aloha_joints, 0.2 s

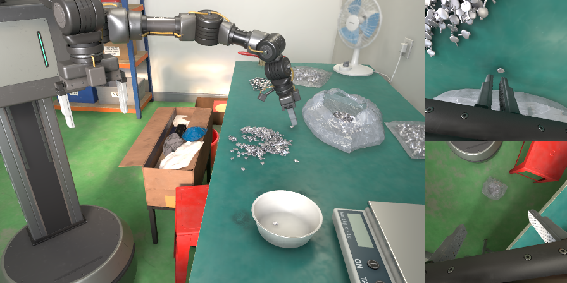R joints 132 -17 -125 75 -51 50 -172, 510 83 257, 0 0 -100, 0 100 0, 110. L joints 85 69 -101 48 -57 0 114, 509 788 30, 27 25 -93, -67 74 0, 13. Torso joints 629. Camera 1179 -122 553, -69 54 -49, 62 79 0
[1.475, 1.208, -1.760, 0.843, -0.988, 0.005, 1.991, 0.11, 2.297, -0.305, -2.175, 1.308, -0.892, 0.870, -3.007, 1.00, 0.629]

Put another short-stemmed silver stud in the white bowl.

[1.439, 1.202, -1.756, 0.838, -0.958, 0.013, 2.000, 0.11, 2.297, -0.305, -2.175, 1.309, -0.892, 0.870, -3.007, 1.00, 0.629]
